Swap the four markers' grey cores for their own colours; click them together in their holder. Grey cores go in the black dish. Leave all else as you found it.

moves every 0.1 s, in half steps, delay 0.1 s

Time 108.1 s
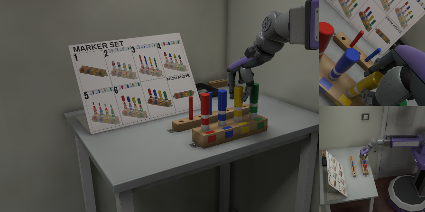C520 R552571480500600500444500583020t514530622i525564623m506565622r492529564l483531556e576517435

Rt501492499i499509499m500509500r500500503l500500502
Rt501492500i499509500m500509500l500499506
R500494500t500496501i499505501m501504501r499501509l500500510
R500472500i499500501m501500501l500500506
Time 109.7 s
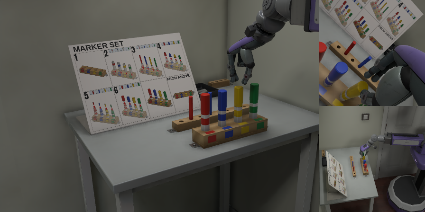C520 R552558480500600500444500583020t515528622i524562623m506565623r492531578l482532570e576507435

Rt500504500m500495500
Rt500504500i500497499m500495500
Rt500505500i500495499m500495500
Rt500505500m500495500
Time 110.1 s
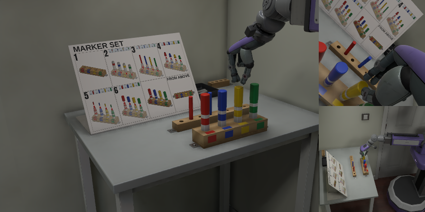C520 R552558480500600500444500583010t515533622i524557622m506559623r492531578l482532570e576507435

Rt500505500i500502501m500495500
Rt500505500i500501500m500495500
R501500498t500505500i500497499m500496500
R501510498t500505500i500496499
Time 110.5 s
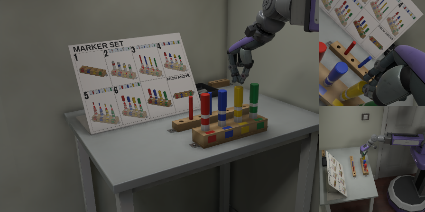C520 R552558480500600500444500583000t515539622i524556621m506553623r492531578l482532570e576507435

R500520500t500504500
R502520501t500504498i499500500m500498499
R503514499t501513494i498495498m499493496r500499497l501500498
R503518499t503523488i497490496m499488493r500499496l501499496
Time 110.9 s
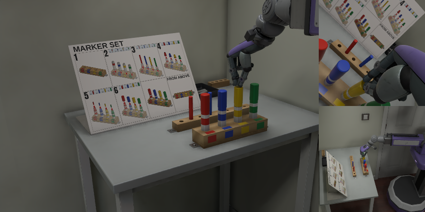C520 R552561480500600500444500583000t515543622i524553621m506552623r492531578l482532570e576509435

R500520500t504528485i497487495m498485492r500499496l502499496
R500524500r500499496l502499496
R500528500t503525486m498487493r500499496l502500496
R502528501r500499496l501499496
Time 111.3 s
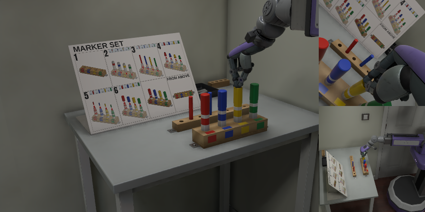C520 R552561480500600501444499583000t516547620i523553621m506548621r492530574l483531565e576510435

Rr500499496l501499496
R501522503r500499496l500499496
R501516503r500499496
R501500503r500499496
